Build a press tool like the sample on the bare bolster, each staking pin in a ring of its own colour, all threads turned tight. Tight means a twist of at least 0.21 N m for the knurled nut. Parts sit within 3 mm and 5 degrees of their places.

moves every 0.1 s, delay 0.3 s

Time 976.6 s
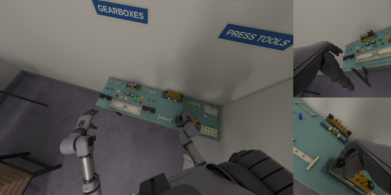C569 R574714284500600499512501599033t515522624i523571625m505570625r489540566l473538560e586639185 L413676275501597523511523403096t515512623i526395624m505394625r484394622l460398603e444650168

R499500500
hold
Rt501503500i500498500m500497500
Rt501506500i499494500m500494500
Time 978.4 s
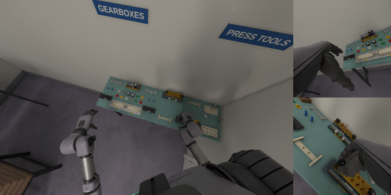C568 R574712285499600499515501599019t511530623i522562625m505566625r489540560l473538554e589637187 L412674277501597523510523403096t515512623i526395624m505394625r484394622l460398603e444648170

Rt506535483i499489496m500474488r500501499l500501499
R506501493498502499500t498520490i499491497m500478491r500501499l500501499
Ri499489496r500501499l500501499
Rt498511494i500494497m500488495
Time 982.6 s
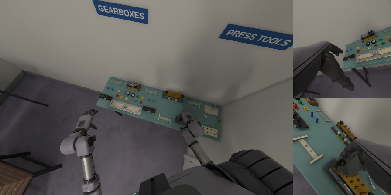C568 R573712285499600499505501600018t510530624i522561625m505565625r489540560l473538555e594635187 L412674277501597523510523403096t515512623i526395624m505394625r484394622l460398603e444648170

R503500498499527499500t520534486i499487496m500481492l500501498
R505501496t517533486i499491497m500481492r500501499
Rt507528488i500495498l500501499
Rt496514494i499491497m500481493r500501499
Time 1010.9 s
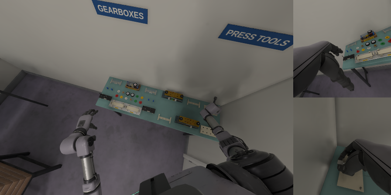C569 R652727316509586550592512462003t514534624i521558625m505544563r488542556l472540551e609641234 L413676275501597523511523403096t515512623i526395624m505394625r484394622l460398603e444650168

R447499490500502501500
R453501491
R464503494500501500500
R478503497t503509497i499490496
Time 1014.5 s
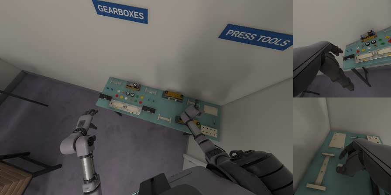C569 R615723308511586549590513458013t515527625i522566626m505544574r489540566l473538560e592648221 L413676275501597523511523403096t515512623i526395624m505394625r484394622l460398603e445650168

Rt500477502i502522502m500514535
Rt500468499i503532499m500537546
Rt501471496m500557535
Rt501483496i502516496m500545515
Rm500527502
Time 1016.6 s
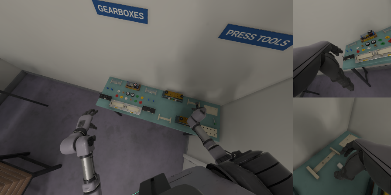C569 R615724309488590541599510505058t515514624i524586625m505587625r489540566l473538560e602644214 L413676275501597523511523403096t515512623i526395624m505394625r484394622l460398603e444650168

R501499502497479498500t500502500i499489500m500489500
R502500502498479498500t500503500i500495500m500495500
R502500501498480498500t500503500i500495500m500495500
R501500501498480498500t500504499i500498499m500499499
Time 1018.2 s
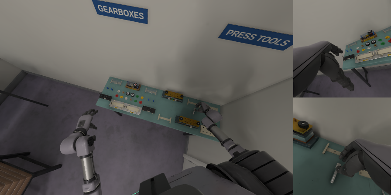C569 R616724310475597504536505593022t515529624i522566625m505566626r489540566l473537560e620632216 L413676275501597523511523403096t515512623i526395624m505394625r484394622l460398603e445650168

R500499502500479496500
R500499501501479497500
R499500501501480497500
R499500501501480497500
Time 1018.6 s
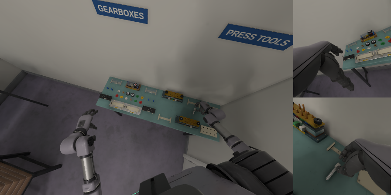C569 R616724310480598498508504600022t515529624i522566625m505566626r489540566l473537560e623629220 L413676275501597523511523403096t515512623i526395624m505394625r484394622l460398603e445650168

R500500501501479497500
R500500500501479497500
R500500500502479497500
R500500501502480498500
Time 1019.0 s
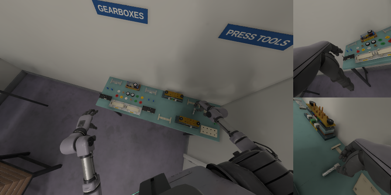C569 R616724310485599494480503598022t515529624i522566625m505566626r489540566l473537560e627626225 L413676275501597523511523403096t515512623i526395624m505394625r484394622l460398603e445650168

R500500500502479498500
R500499501502479498500
R499500500502479498500
R500500501503479498500
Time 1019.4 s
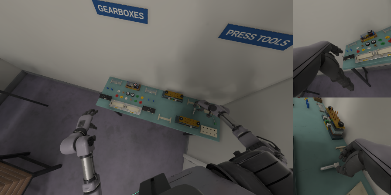C569 R616724310491599494453501588022t515529624i522566625m505566626r489540566l473537560e629624230 L413676275501597523511523403096t515512623i526395624m505394625r484394622l460398603e445650168

R500500500503480498500
R501500500502487499500
R500500500
hold
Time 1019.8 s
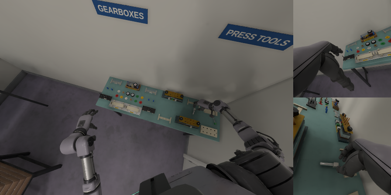C569 R616724311496600496429500570022t515529624i522566625m505566626r489540566l473537560e629624236 L413676275501597523511523403096t515512623i526395624m505394625r484394622l460398603e445650168

hold
R500508499
R500515498499500499500
R500516498
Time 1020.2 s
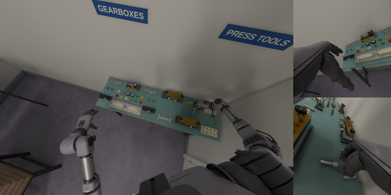C569 R616724311496600496424499565022t515529624i522566625m505566626r489540566l473537560e628624238 L413676275501597523511523403096t515512623i526395624m505394625r484394622l460398603e445650168

R500512500
R501507500
hold
Rm500501500
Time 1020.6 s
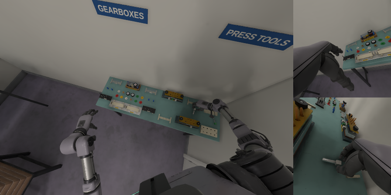C568 R616728312497600495424501565022t515529624i522566625m505566626r489540566l473537560e624626241 L412674277501597523510523403096t515512623i526395624m505394625r484394622l460398603e444648170

Ri500499500m500498500
Rt500504500i500496500m500495500
hold
Ri500496500m500495500
Rt500503500i500496500m500496500
Ri500495500m500496500
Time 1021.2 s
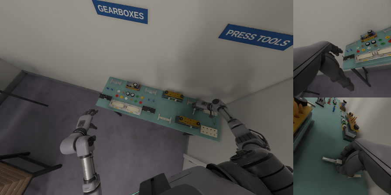C569 R616730310497600496424500565019t515529624i522564625m505563625r489540566l473537560e623629240 L413676275501597523511523403096t515512623i526395624m505394625r484394622l460398603e445650168

Rt500503500i500495500m500496500
Rt500498501i500500499m500496501
Ri500501499m500496500
Rt500502500i500498500m500501500
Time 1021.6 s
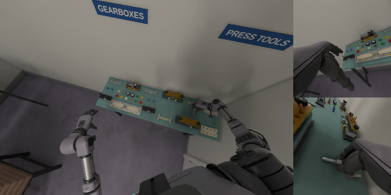C569 R616730310497600496424500565010t515533624i522560625m505557625r489540566l473537560e623629240 L413676275501597523511523403096t515512623i526395624m505394625r484394622l460398603e445650168

Rt501512497i499493499m500497498r500500499l500500499
Rt502520493i499488497m500493496r500500497l500500497
Rt503526489i499486494m500490494
Rt504523490i499485494m500493496r500500497l500500497
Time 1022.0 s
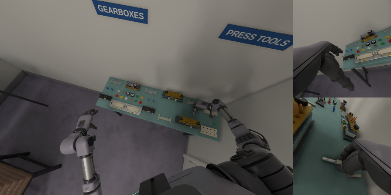C569 R616730310497600496424501565009t515532625i522560625m505553625r489540566l473537560e623628240 L413676275501597523511523403096t515512623i526395624m505394625r484394622l460398603e445650168

Rt504523491i499483493m500496498r500500497
Rt504522491i498482493m500497499r500500497l500500498
Rr500500497l500500498
R499498501
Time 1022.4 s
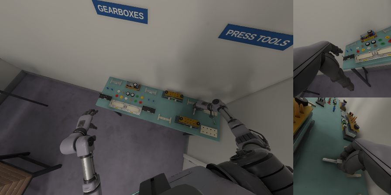C569 R616730310497600496424501565001t514537623i522559626m505547621r489540563l473538557e623628240 L413676275501597523511523403096t515512623i526395624m505394625r484394622l460398603e445650168

R499486501t505522491r500501497l500501498
R500473500500502500500t505519493i499483494m500498500l500501498
R499465496500508500500t504514495i499485495m500500501r500501498l500501498
R495466491500514501500t504515494i499484494r500501498
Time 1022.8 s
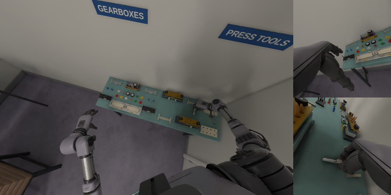C569 R616730310497600495424501565001t514537623i522559626m505547622r489540559l473538554e623628240 L413676275501597523511523403096t515512623i526395624m505394625r484394622l460398603e445650168

R490473488500518501500t504518493i499482493m500498499r500501499l500501499
R490482488500520501500t504521492i498481492m500497498r500501499
R489489488501520502500t504522491l500501499
R489492488501521502500t504523491i498479492m500496498
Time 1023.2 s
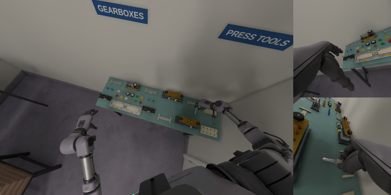C569 R616718309497600496431501572001t515537624i522560626m505547623r488542556l473539552e634617233 L413676275501597523511523403096t515512623i526395624m505394625r484394622l460398603e444650168

R490494488501521501500t505523491
R491496488501521501500
R491497488501521501500
R491497488501521501500
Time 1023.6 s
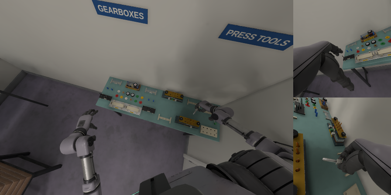C569 R612712304494600497453500588000t514538624i522559626m505547622r488543556l472540551e638611223 L413676275501597523511523403096t515512623i526395624m505394625r484394622l460398603e444650168

R491497488501521501500
R491497488501521501500
R491497489501521500500
R491497489501521500500
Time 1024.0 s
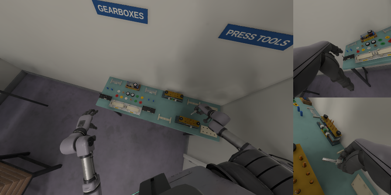C569 R608710299493600500481499598000t515538624i521559627m505546622r488543556l472540551e634616211 L413676275501597523511523403096t515512623i526395624m505394625r484394622l460398603e445650168

R491497488501521501500i498478491m500498499
R491497488501520501500
R491497488501520500500
R490497488501520500500
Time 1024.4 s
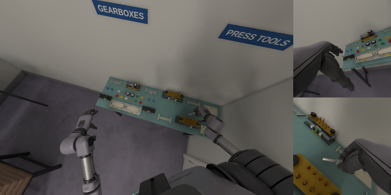C569 R604709294493600503510497599000t515538624i521559627m505546622r488543556l472540551e628620202 L413676275501597523511523403096t515512623i526395624m505394625r484394622l460398603e445650168

R490497488501520500500
R491497488501520500500
R491496489501520500500
R490497488501520500500
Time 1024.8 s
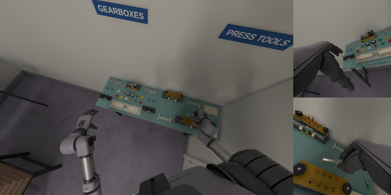C569 R600707289494600507538496592000t515538624i521559627m505546622r488543556l472540551e619625194 L413676275501597523511523403096t515512623i526395624m505394625r484394622l460398603e445650168

R490497488500520500500
R490497488500520500500
R491497489501520500500
R491497488501520500500
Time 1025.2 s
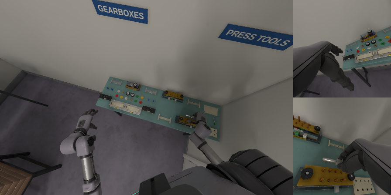C569 R597706285496599510563495577000t515538624i521559627m505546622r488543556l472540551e607631187 L413676275501597523511523403096t515512623i526395624m505394625r484394622l460398603e445650168

R490497488501520500500t506522491i498478490
R490497488501521499500
R490497489501520499500
R491497489500520499500
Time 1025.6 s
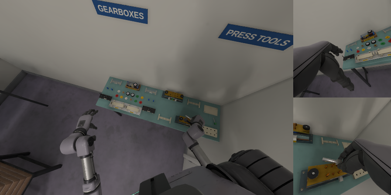C569 R593704280499599512582494556000t515538624i521559627m505546622r488543556l472540551e593636183 L413676275501597523511523403096t515512623i526395624m505394625r484394622l460398603e445650168

R491496489500520500500
R490497488500520500500
R490497489501520499500i498477490m500499500
R490497488501521499500
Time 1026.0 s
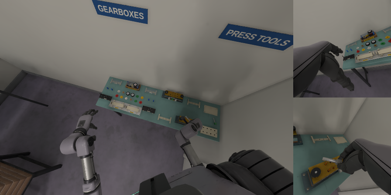C569 R589703275503599513595493530000t515537624i521559626m505546622r488543556l472540551e579640183 L413676275501597523511523403096t515512623i526395624m505394625r484394622l460398603e445650168

R490497489501521499500
R491497489500520499500
R492498490500518499500
R495499493500512500500
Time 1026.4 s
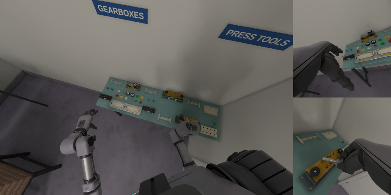C569 R585702270508599513600492501000t515537624i521559626m505546622r488543556l472540551e569642184 L413676275501597523511523403096t515512623i526395624m505394625r484394622l460398603e445650168

hold
R500500500
hold
hold
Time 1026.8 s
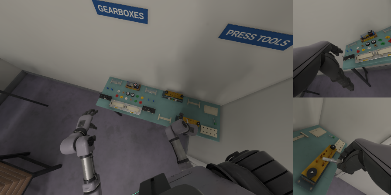C568 R582699267512599511597491477000t515537624i521559626m505546623r488543556l472540551e562642188 L412674277501597523510523403096t515512623i526395624m505394625r484394622l460398603e444648170

hold
R502500499 B501502500
R505500499 B502504500
R508500499 B504507500
R510500498 B506509500
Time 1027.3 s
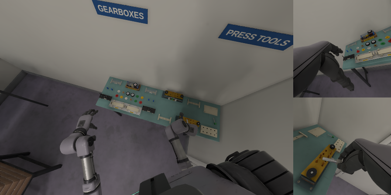C569 R582701266511599511597491477000t515537624i521559626m505546623r488543556l472540551e562644187 L413676275501597523511523403096t515512623i526395624m505394625r484394622l460398603e445650168

R512500498 B507511500
R513500498 B507512500
R515500497 B507513500
R514500496 B508513500
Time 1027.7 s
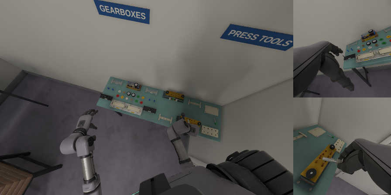C568 R584699267511599511597491477000t515537624i521559626m505546623r488543556l472540551e565642188 L412674277501597523510523403096t515512623i526395624m505394625r484394622l460398603e443648170

R512500498 B507512500
R511499499 B506510500
R510499498 B504507500
R505500498 B503504500
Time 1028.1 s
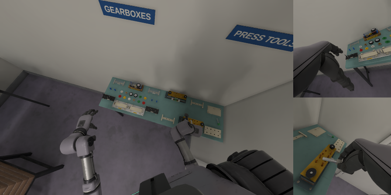C569 R590700264511599511597492476000t515537624i521559626m505546623r488543556l472540551e571642186 L412675277501597523510523403096t515512623i526395624m505394625r484394622l460398603e442649169

R502500500t505521492
R501500500
hold
hold
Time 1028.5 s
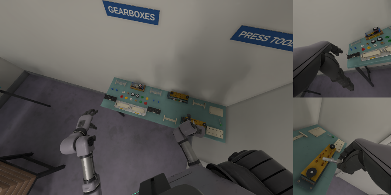C569 R592700265511599511597491477000t515537624i521559626m505546623r488543556l472540551e575641187 L410675277501597523511523403096t515512623i526395624m505394625r484394622l460398603e442649169

hold
R496504495500508500500
R492508490500515499500m500501500
R489513488500520499500
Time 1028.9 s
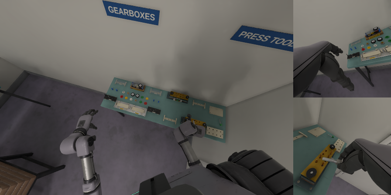C569 R590700262511599511597491475001t515537624i521559626m505546622r488543556l472540551e572641183 L409675276502597523509523403096t515512623i526395624m505394625r484394622l460398603e439649168

R489519488501519499500
R492531490501516499500
R494542492500512499500
R497541496
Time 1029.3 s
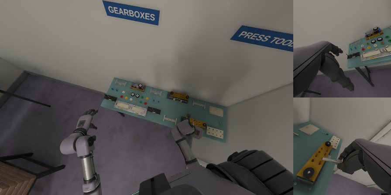C569 R588703258514599509591491459001t515537624i521559626m505547622r488543556l472540551e568643186 L409675276501597523509523403096t515512623i526395624m505394625r484394622l460398603e439649168

R499533499500502500500
R500520499
R500508500
hold
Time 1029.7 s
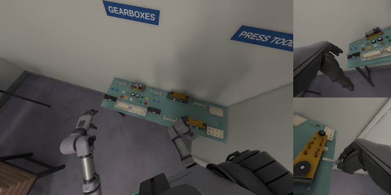C569 R585718255517598507582490444001t515537624i521559626m505547622r488543556l472540551e565646191 L409675276501597523509523403096t515512623i526395624m505394625r484394622l460398603e439649168

hold
hold
hold
R501501504
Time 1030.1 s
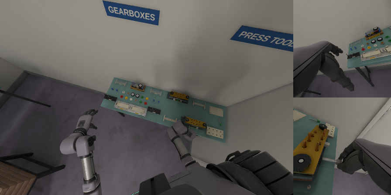C569 R585723255517598507582490444001t515537624i521559626m505547622r488543556l472540551e565646193 L409675276502597523509523403096t515512623i526395624m505394625r484394622l460398603e439649168

R502501507499501501500
R502501508
R502500506
R502500504
R502500505
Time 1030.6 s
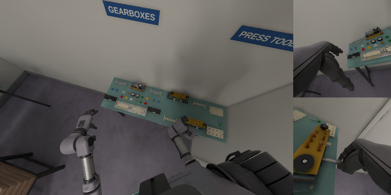C569 R586723257516599506582490443001t515537624i521559626m505547622r488543556l472540551e566647194 L409675276502597523509523403096t515512623i526395624m505394625r484394622l460398603e439649168

hold
hold
hold
R502499509502500499500
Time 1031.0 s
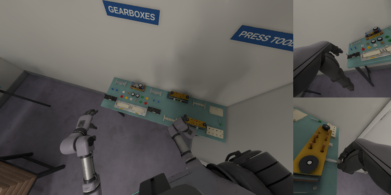C569 R586724258516599505582490443001t515537624i521559626m505547623r488543556l472540551e567647196 L409675276502597523509523403096t515512623i526395624m505394625r484394622l460398603e439649168

R504499515504500499500
R505498520505499499500
R506497524505499499500t507520492m500499500
R507497527505499498500
R508497527506500498500
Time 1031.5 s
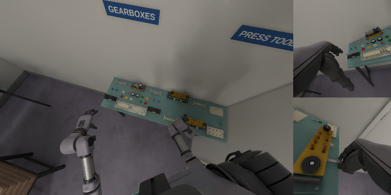C569 R587724259516598506581490443001t514537624i521559626m505548623r488543556l472540551e567648198 L409675276501597523509522403096t515512623i526395624m505394625r484394622l460398603e439649168

R507497525506500498500
R507497526506500499500t503524489i499483493m500494496
R506497521
hold
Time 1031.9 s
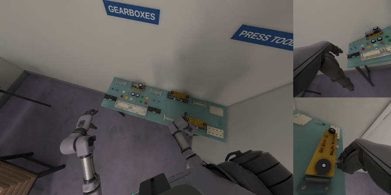C569 R589724265518598510581491443001t515537624i521559626m505547623r488543556l472540551e568649201 L409675275501597523509522403096t515512623i526395624m505394625r484394622l460398603e439649168

R505497515503499499500
hold
R505497514
R503499509
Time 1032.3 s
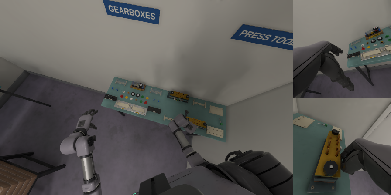C569 R589724268518598513581492442001t514538623i522560626m505548622r488543556l472540551e569649203 L409675275501597523509522403096t515512623i526395624m505394625r484394622l460398603e439649168

R501500503t503518493i499486495m500495498
R500500502t501506498i500495499m500498499
Rt500499500i500501500m500501500
hold
Rt500499500i500500499m500502500
